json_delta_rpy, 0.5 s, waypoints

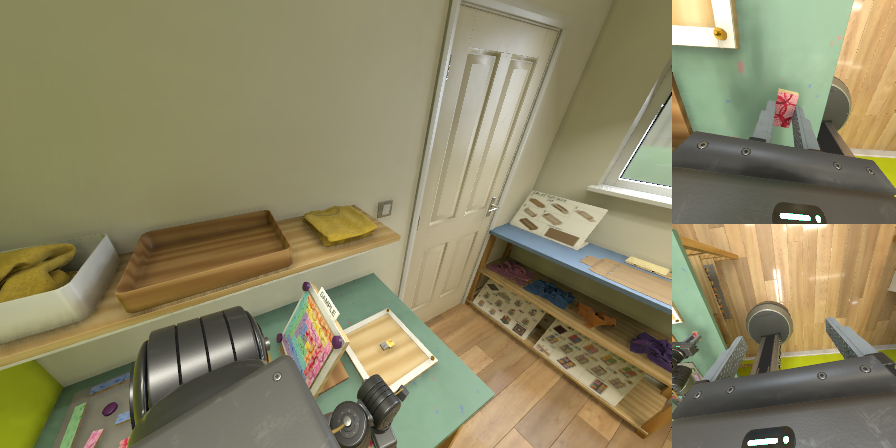R 456 -279 455, 0 0 -100, 0 -100 0, 110. L 339 230 67, 7 0 -100, -28 -96 -2, 25. Base. Head 55 28. Camera 102 75 851, 51 72 -47, 82 -57 0

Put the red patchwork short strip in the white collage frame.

{"right": {"position": {"x": 0.6, "y": -0.4, "z": -0.3}}, "left": {"position": {"x": 157.7, "y": 71.6, "z": 1.3}, "rotation": {"roll": 0.3, "pitch": 2.3, "yaw": 5.4}, "grip": 0.16}, "base": {"forward": 0.1, "left": 0.0, "turn_left": 0.0}, "head": {"pan": -0.2, "tilt": 0.1}}
